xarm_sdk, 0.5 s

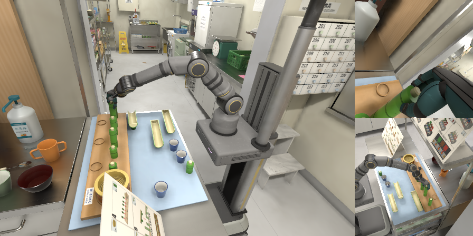R 622 -198 166, 13 -17 -98, 49 -84 21, 25, tips 13 18 104, 18 57 106, 4 55 105. Base. Camera 534 706 651, -25 -81 -54, -97 25 6
arm.set_servo_cartesian([621.6, -198.3, 166.2, 167.8, -1.8, 30.7])
arm.set_gripper_position(269)
arm.move_thumb(13.2, 17.6, 104.4)
arm.move_index(18.4, 56.6, 105.8)
arm.move_middle(3.8, 54.7, 105.1)
base.move(0.0, 0.0, 0.0)

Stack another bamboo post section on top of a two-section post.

arm.set_servo_cartesian([622.2, -198.8, 166.1, 167.8, -1.8, 30.8])
arm.set_gripper_position(358)
arm.move_thumb(13.1, 12.6, 104.5)
arm.move_index(18.4, 61.4, 106.1)
arm.move_middle(3.7, 58.0, 105.4)
base.move(0.2, 0.2, 0.0)
